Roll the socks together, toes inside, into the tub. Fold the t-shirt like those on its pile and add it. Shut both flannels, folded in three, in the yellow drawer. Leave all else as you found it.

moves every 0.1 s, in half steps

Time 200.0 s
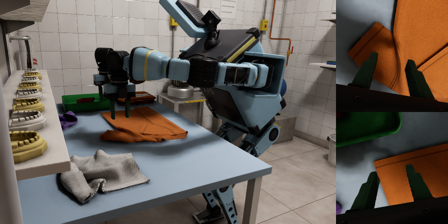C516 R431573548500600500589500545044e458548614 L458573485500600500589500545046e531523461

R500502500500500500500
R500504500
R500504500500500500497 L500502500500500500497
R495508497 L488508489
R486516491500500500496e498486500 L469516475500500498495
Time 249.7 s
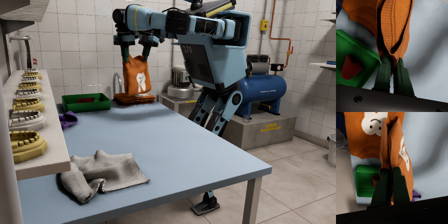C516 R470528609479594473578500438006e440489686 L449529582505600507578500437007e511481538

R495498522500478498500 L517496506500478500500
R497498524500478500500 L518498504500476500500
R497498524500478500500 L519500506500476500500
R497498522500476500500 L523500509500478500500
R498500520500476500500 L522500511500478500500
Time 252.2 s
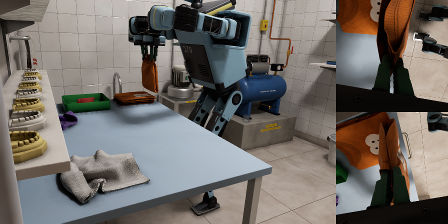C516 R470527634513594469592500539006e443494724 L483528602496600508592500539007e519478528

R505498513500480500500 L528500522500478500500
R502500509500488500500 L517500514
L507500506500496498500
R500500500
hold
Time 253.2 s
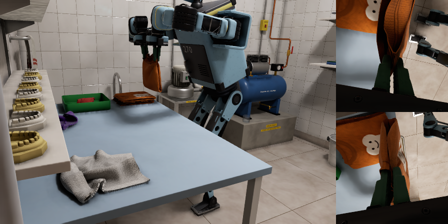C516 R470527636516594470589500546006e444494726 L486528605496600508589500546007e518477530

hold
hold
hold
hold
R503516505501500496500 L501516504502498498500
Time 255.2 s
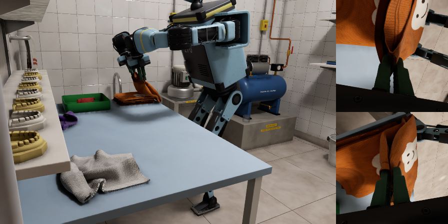C516 R453554629541590483585470544006e444507716 L469555598522595521585470544007e514497535

R467532483500500498500 L467532483500500500500
R465536482499500504500 L463536480497498503500
R463536482497500505500 L461536479497498505500
R461536479496500507500 L461536479497500505500
R461538479496500507500 L463536482497500505500
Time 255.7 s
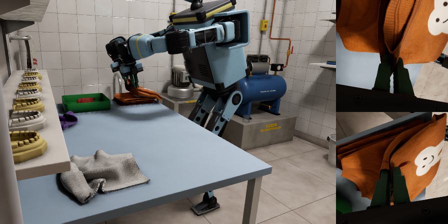C516 R443564624538591481586474545006e443511710 L459565593520596520586473544007e512501539

R465536482497500505500 L465534482497500505500
R480522490 L478520489
R493506496 L493506496500500502500
L500500500
hold
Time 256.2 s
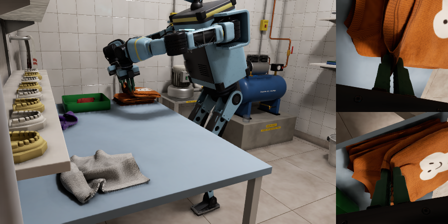C516 R440568622536591480586476545006e444513707 L455569591517597519586476544007e511503541

hold
hold
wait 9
R498502500500500502500 L498502500500500502500
R493512496497500505500 L493512496497500505500
R486522491496500511500 L486522491494500511500
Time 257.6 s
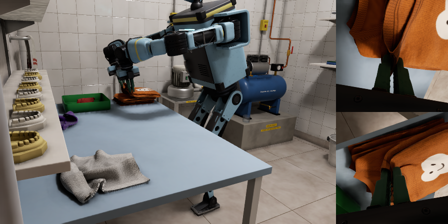C516 R438569622534592479587479545006e444513707 L454571591515597517587479545007e511503541

R482528490493500513500 L482526488493500513500
R482528490493500515500e502504502 L480528488493500513500
R480530490493500515500e502504502 L480528488493500515500
R482526488493500513500 L482524490493500515500
R489518494496500507500 L490518492
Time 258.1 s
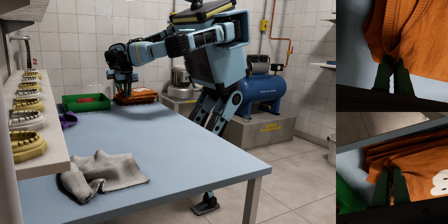C516 R434576619523594473588492546007e444515707 L450576588503599512589492545008e511505541

hold
hold
hold
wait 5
R493508496499502506504 L493510494497500505503
R489506494496502509514 L490508492494500509513
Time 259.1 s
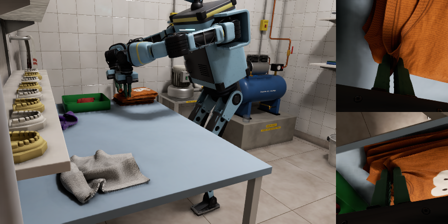C516 R433576618521594472589494546011e444515707 L449577588501599511589494545012e512505541

R489506496496500509500 L490508492494500509500
R493506496496500509511 L493506494494500509511
R491506496496500511500 L491506492494500511500
R493506496496500509511 L493508494494500509511e501492496
R491506496494500509500 L491506494494500509500
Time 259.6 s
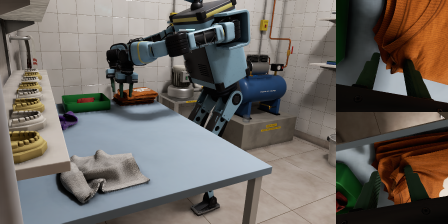C516 R431575617513594468589504546042e445515709 L446576586492599506589504546042e512503540

R493506496496500509500 L493508494494500509500
R487506493496500507500 L490508492
R482506490 L484508488497500503500
R480506490499500504500 L478508487
R479506491499500504503 L478506487498500502503
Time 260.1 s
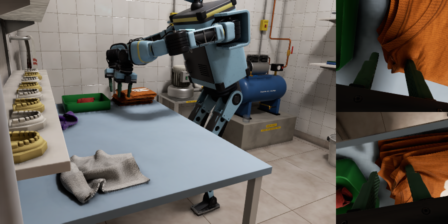C516 R428575615509594466588509546043e445515708 L444576585488599504589509545043e512502540

R479504491 L480506488497498503500
R481500492500500502505 L484502490497498503505
R489484496500500500500 L491484494500500500500
R500464500503500497505 L498466498501500496504
R506450501503500495500 L504452501503500495500
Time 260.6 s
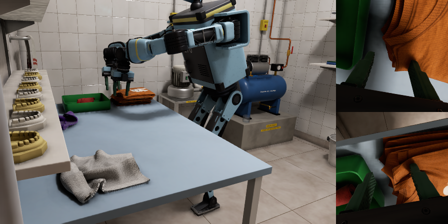C516 R425571614509594466589508546056e444513707 L441572583489599504589508546056e511500540

R511448504503500495506 L511450504503500495506
R521450515e494474519 L525450509501500496500
R533452526501500496506e495474532 L540452515501500496506
R540452531501500496500 L550452517503500497500
R542450532503500497506 L552452515503500497506
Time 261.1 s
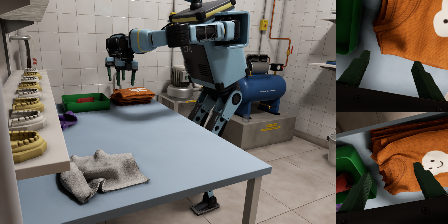C516 R431558619513594468589504546068e443507712 L448559586492600506589504546068e513494535

R542450532503500497500 L550450515501500496500
R542452532503500497506 L550452517501500494506
R540452531501498496500 L550454517
R537456528501498496500 L546458514503500497500
R523474517 L529472508
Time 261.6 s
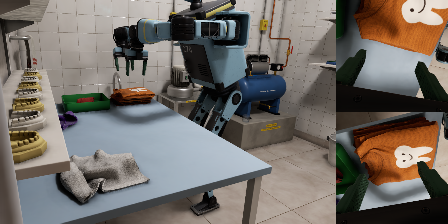C516 R442545627515594469589501546080e443502721 L462546590495600508589501546080e517487530

R509490506
hold
hold
hold
hold
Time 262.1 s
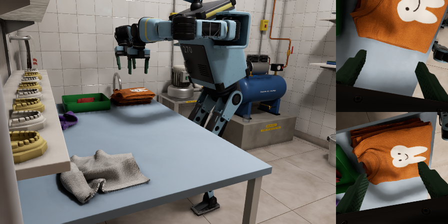C516 R443543628516594469589500546080e443501722 L463544590496600508589500546080e518487529

R494496507504510501497 L491494492496514499497
R489490514506520499495 L481490484494528499495
R486486517506524499500 L478486481494532499500
R488486520506524501497 L480488479494532501500
R488486520506524501500 L480486479494532501500
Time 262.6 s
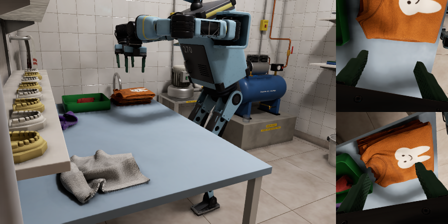C516 R441541632511595471595499531072e444499724 L459542586497600504597502525075e516485531

R488484518506522501500 L480488479494532499495
R488484518506522501500 L478488481494532499500
R488486520506524501495 L478488481494532501500e494482509
R488486520506524499500 L478486479494532501500
R488486520508522500500 L478486479494530501495
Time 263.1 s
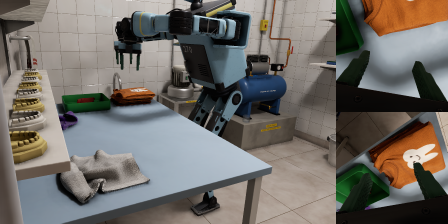C516 R438536637504597475600498509067e444496727 L453538581498600499600502495070e515481533

R486488517508522502500 L480488479494530501500
R486486517506524501495 L478486479494532501500
R488484520506524501500 L478486481494532499500
R490484520506522501500e501482506 L478488481494532499495
R488486520506522501500 L478488481494532501500
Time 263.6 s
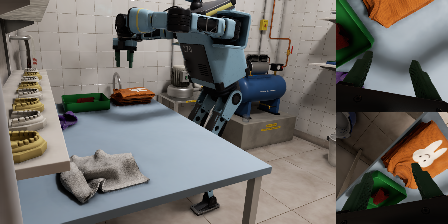C516 R434532642498598480599499488062e445493729 L447535575497600495594501466060e513479536

R488488518506524499500 L478488479494532501500
R487488514506524499500 L474492480493532503500
R486490507504522499497 L469498481492532507500
R487494505502522498500 L467502483494530507500
R487494505502524498500 L467502481494530507500
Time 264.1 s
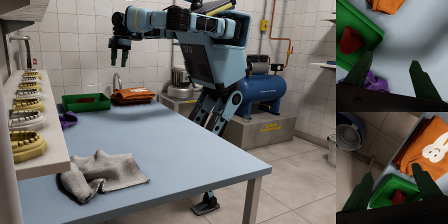C516 R430530645496599485594499467062e445491729 L439533570492599490580501440060e511478538

R487494505504524499500 L467502483494530507500
R487494505504522499500 L467500483494530507500
R487494505502522498500 L469502483494532507500
R487494505502522498500 L469502483494532507500
R487494505504524499500 L467502483494530507500
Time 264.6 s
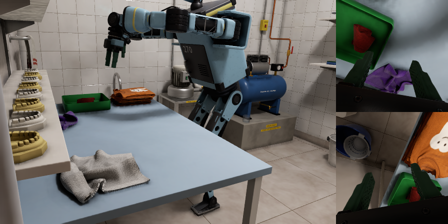C516 R427528647494599489585499447059e444490728 L431534565482598489559502419060e510479539

R487494505504524499500 L467500483494530509500
R487494503502522498500 L467502483494530507500
R487494505502522498500 L467502483494532507500
R487494505502522498500 L468500485494532507500
R487494505502522498500 L471500484494528507500
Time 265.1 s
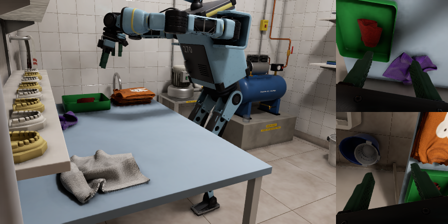C516 R423526648494600493571500430059e443489726 L422534561473596491533500406060e509480540

R493494503502514498500 L482500490497518505500
hold
R500500500
L500500500
hold
hold
